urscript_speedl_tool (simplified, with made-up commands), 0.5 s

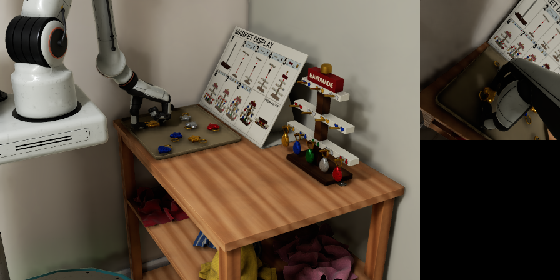R -203 723 1685, 2 100 1, 84 -2 55, 28, tips 23 32 155, 23 102 156, 9 62 105, -14 57 94, -30 55 85. Camera 726, -1 42 91, 100 1 0

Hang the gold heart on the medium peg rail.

speedl(in_tool([0.000, 0.000, 0.000, 0.00, 0.00, 0.00]), a=5)
rq_move(221)
set_thumb([0.002, 0.014, 0.000])
set_index([0.002, -0.015, 0.000])
set_middle([0.000, 0.000, 0.000])
set_ring([0.000, 0.000, 0.000])
set_little([0.000, 0.000, 0.000])
